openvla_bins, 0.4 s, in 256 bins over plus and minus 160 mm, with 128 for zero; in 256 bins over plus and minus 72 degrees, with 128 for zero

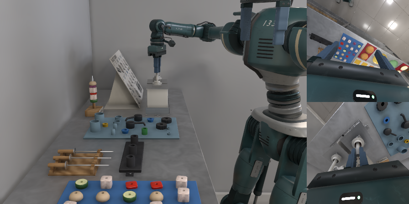R 19 -155 1493, 0 96 27, -43 24 -87, 11. L 234 -142 671, 0 96 27, 28 26 -92, 110. Base. Camera 1341, 0 -96 -27

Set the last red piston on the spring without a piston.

128 132 129 128 128 128 18 128 128 128 128 128 128 255 128 128 128
